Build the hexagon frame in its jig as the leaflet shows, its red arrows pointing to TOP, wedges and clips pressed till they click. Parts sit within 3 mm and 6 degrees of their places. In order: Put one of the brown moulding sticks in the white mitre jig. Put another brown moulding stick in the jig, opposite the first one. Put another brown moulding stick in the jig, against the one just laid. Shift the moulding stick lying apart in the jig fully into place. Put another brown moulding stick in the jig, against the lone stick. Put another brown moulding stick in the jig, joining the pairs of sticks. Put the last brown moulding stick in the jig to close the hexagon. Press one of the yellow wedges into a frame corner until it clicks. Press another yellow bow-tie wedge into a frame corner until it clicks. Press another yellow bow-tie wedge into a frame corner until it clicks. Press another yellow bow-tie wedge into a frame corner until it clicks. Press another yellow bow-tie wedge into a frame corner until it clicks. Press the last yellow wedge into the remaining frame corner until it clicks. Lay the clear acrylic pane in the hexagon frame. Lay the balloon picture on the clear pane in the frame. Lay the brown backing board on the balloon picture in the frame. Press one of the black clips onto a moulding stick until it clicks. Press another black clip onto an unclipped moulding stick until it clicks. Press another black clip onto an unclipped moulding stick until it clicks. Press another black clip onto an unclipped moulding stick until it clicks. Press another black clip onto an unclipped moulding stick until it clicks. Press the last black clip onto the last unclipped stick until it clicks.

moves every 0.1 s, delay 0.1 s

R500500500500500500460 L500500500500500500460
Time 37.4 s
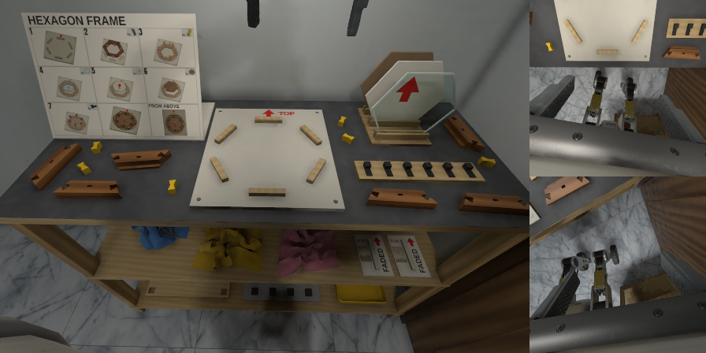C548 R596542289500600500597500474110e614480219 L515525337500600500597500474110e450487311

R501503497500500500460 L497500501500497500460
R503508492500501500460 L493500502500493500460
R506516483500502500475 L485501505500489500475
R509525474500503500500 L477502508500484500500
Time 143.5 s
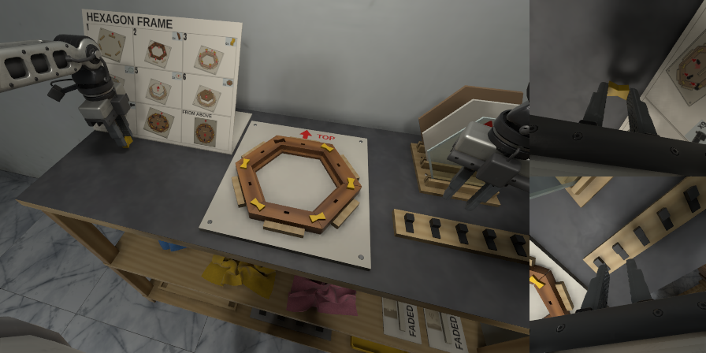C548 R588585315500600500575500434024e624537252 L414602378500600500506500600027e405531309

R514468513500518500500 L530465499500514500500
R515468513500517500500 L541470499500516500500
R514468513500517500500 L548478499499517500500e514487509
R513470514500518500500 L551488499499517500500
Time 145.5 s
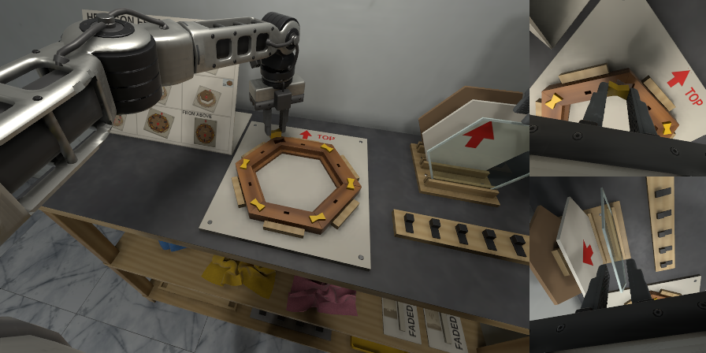C548 R613560338500600500474500404024e614521268 L512595375500600499595501530027e463531322

hold
hold
hold
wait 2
L500501501499500499500
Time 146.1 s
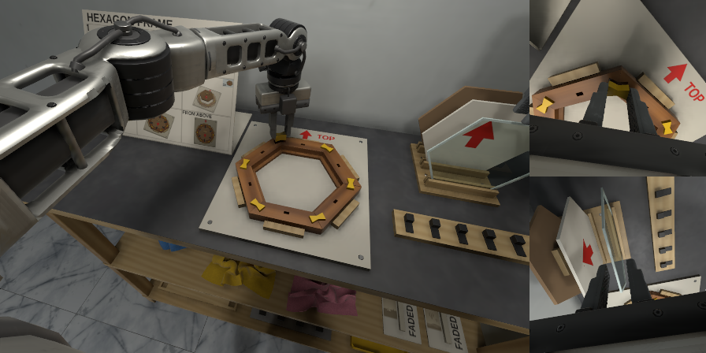C548 R613560338500600500474500403024e614521268 L514596375500600500597500525027e466532322

L500503501
L500506500
L500506499
L500506500
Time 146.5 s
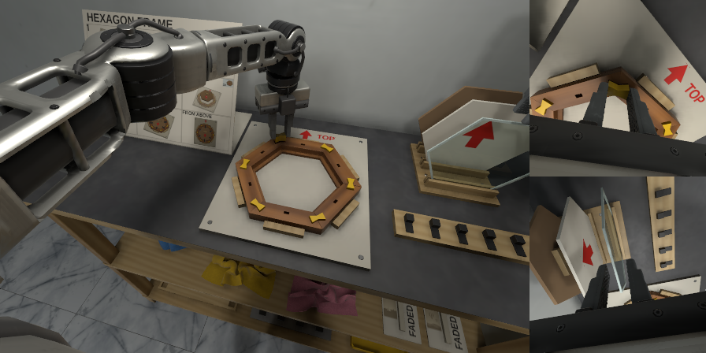C548 R613560338500600500474500403024e614521268 L514598375500600499597500525027e466533322

L500506500
L500508500
L500510500
L500506500
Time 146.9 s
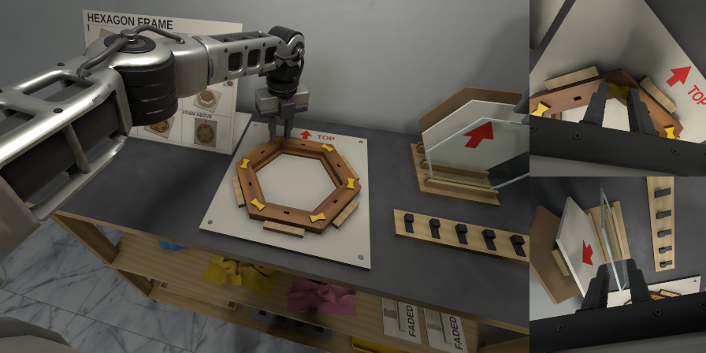C548 R613560338500600500474500403024e614521268 L514600375501600499597500525027e467534322

L500506500
L500508500
L500511500
L500513500
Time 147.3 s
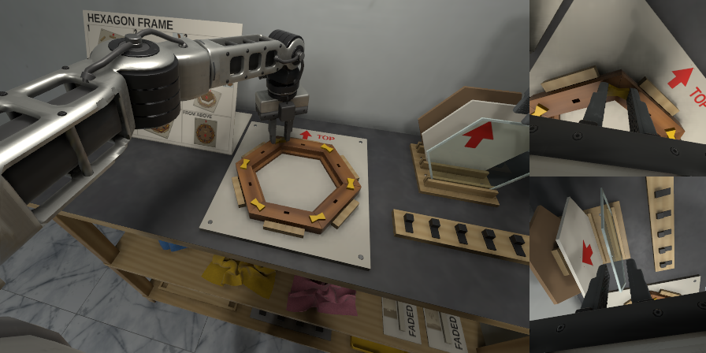C548 R613559338500600500474500403024e614521269 L514601375500600500597500525027e467535322

hold
hold
R500515502
R500528502
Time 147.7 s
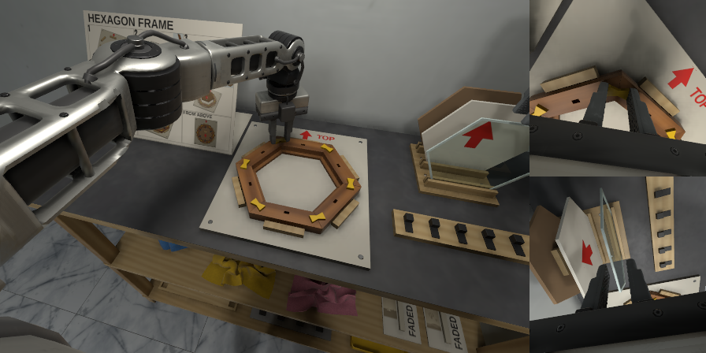C548 R613559339500600500474500403024e614521269 L514601375500600500597500525027e468535322

R501527502
R501518502 L500511500
R500511501 L500506500
R500507501 L500501500
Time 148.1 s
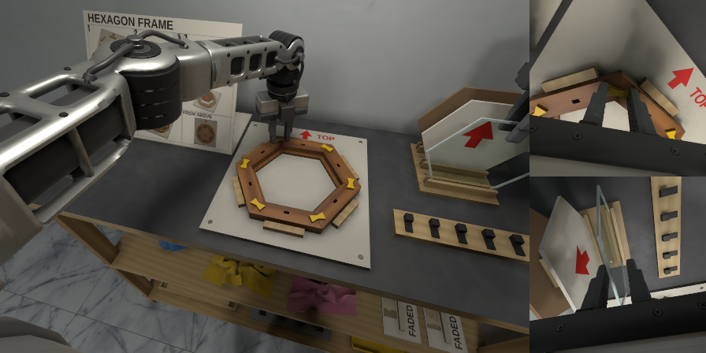C548 R613569339500600500474500403024e615526268 L514601375500600500597500525027e468535322

L500499500
hold
R500500500
R500500500500500500476 L500499500499499500511
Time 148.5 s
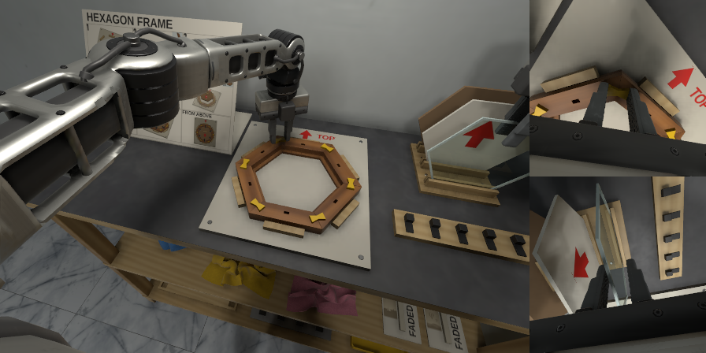C548 R613571338500600500474500403024e615526267 L514601375500600499597500525027e467534321

hold
L500500500500500501500
hold
R500500500500500500500
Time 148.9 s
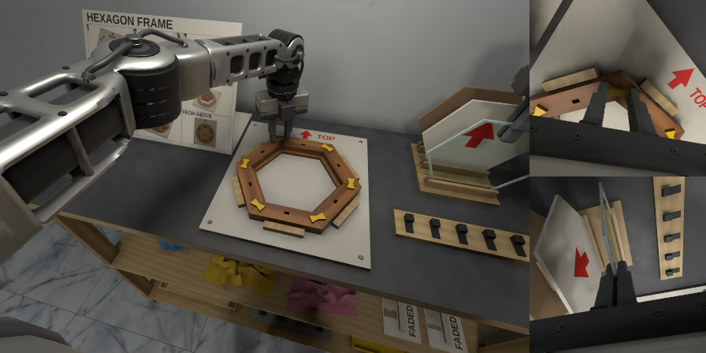C548 R613571338500600500474500403003e615526267 L514601375500600499597500526027e468535321

hold
L500499500
R500497500 L500496500
R500494500 L500493500
